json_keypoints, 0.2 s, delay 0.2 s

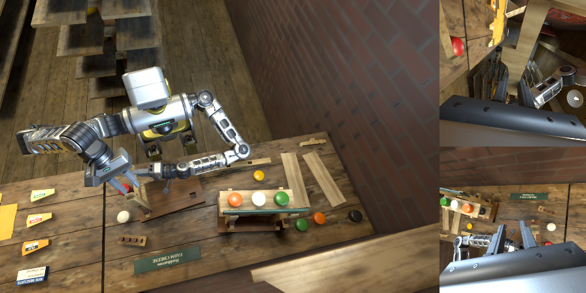R 423 -137 468, 44 20 -87, 16 -98 -15, 31. L 274 -172 207, -27 -96 0, 0 0 100, 21. Base. Camera 673 37 1119, -40 18 -90, 35 94 4
{"right": {"points": [370.4, -161.7, 573.0, 419.3, -112.6, 471.7, 427.2, -162.4, 464.3]}, "left": {"points": [306.7, -56.9, 207.4, 273.8, -172.3, 227.8, 273.7, -172.3, 186.7]}, "base": [0.0, 0.0, 0.000]}

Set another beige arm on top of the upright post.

{"right": {"points": [370.5, -161.8, 573.1, 419.3, -112.6, 471.8, 427.3, -162.5, 464.3]}, "left": {"points": [317.0, -57.0, 207.0, 284.1, -172.4, 216.9, 284.1, -172.4, 196.9]}}
